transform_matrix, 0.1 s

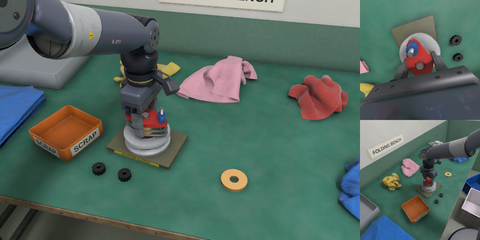R 569 -82 69, 0 -1 -100, -99 13 0, 58. Camera 37 -313 559, 74 21 -64, 27 -96 0
matrix: -0.134 -0.991 -0.003 0.569 -0.991 0.134 -0.005 -0.082 0.006 0.003 -1.000 0.069; gripper: 0.058

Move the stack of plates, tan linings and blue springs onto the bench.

matrix: -0.134 -0.991 -0.003 0.569 -0.991 0.134 -0.005 -0.082 0.005 0.002 -1.000 0.069; gripper: 0.048
